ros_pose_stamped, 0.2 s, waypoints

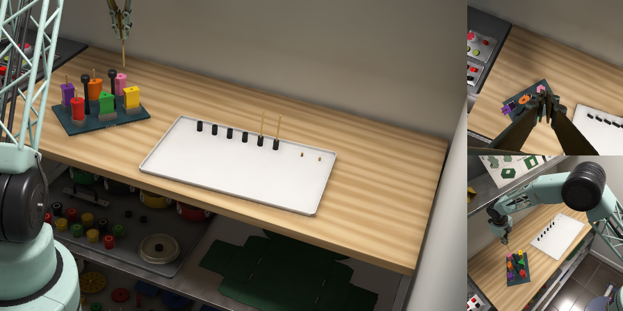R 916 283 1111, 18 4 -98, 26 -97 1, 4. Base. Camera -691 -732 1987, 76 29 -57, 40 -91 7
pose: {position: {x: 0.9163, y: 0.2825, z: 1.1114}, orientation: {x: -0.987, y: -0.132, z: -0.093, w: 0.009}}
gripper: {position: 0.0037}
base: {forward: 0.0000, left: 0.0000, turn_left: 0.000}

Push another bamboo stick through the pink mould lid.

pose: {position: {x: 0.9226, y: 0.2908, z: 1.0974}, orientation: {x: -0.986, y: -0.132, z: -0.100, w: 0.013}}
gripper: {position: 0.0000}
base: {forward: 0.0000, left: -0.0002, turn_left: 0.000}
